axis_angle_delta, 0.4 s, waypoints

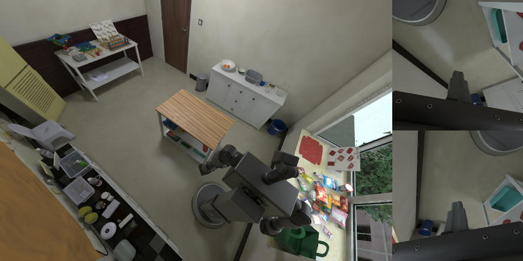R 335 -168 825, 32 9 -94, -62 77 -14, 0. L 334 168 826, 31 -9 -95, 62 77 14, 0. Base. Camera -424 261 2180, 48 29 -83, 66 -74 12

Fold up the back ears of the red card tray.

right position: 0.1 0.0 0.0; rotation: 0.00 0.97 0.24 0.1
left position: 0.1 0.0 0.0; rotation: -0.08 0.99 0.08 0.1; gripper: 0.0
base: 5.1 0.0 0.0
